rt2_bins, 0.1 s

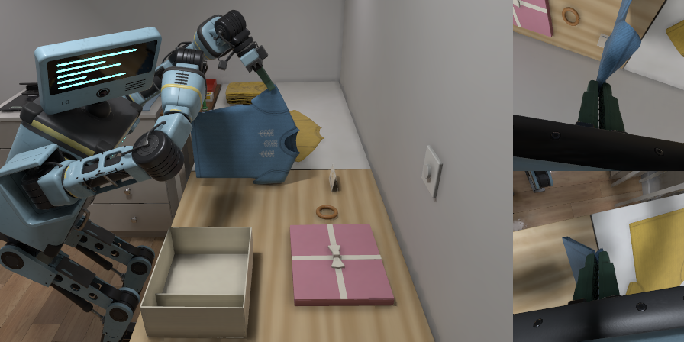R 419 74 1081, -15 45 -88, -1 89 45, 4. L 667 76 1159, 54 -11 -83, 0 99 -13, 4. Base. Camera 694 -1177 1581, -6 87 -50, 100 4 -4

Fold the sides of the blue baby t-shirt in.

0 128 122 122 126 128 128 245 128 122 122 126 128 129 246 128 128 128
